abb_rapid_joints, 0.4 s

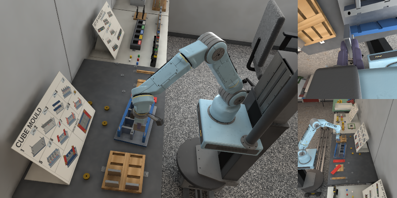R joints -26 34 5 93 -20 61 23, 530 266 143, 0 1 -100, -12 -99 -1, 9. Torso joints 473. Base. Camera 511 857 928, -1 -70 -71, -99 -8 10
MoveAbsJ [-25.9,34.0,5.3,93.4,-20.0,61.4,22.6], vmax, fine, tool0;
g_MoveTo 9.3;
Set_torso [473.3];
Set_base [0.0,0.0,0.0];

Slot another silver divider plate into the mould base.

MoveAbsJ [-22.8,34.4,6.0,98.7,-19.4,54.5,24.1], vmax, fine, tool0;
g_MoveTo 0.5;
